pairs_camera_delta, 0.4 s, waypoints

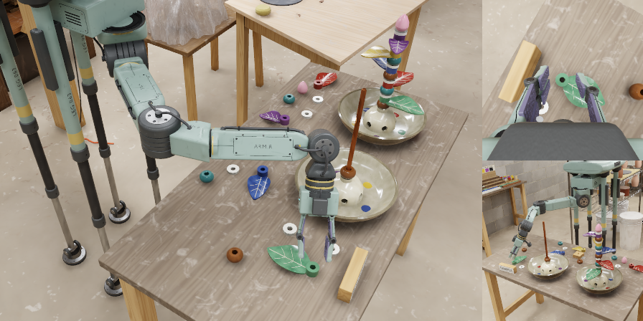R 169 207 1151, -4 98 21, -100 -5 5, 48. Base. Camera 998, 0 -74 -67

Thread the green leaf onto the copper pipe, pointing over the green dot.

position x=+1 y=+34 z=+30 rotation rx=-0.1 ry=+0.0 rz=+0.0 | base forward=+0 left=+0 turn_left=+0.0
